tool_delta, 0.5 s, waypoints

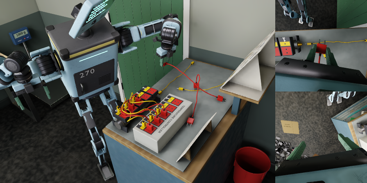R -536 627 822, 0 100 0, 85 0 52, 110. L 81 741 1242, -13 97 19, 82 0 57, 31. Base. Camera 936, -7 60 80, 99 11 0

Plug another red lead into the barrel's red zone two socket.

R500500499 L494519424497456548487 B500500500
